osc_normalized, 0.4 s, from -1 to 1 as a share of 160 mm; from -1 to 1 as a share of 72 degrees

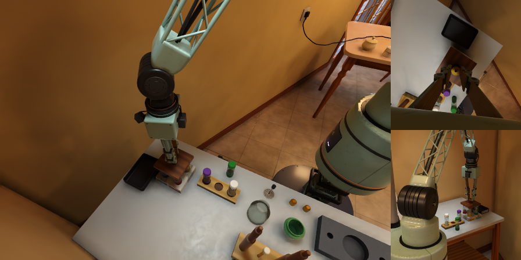R 686 454 169, 0 0 -100, 39 -92 0, 28. Camera 416 755 771, 32 -56 -76, -88 -47 -2

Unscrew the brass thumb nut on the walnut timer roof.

[-0.004, 0.001, 0.000, 0.002, 0.004, 0.001, 0.51]
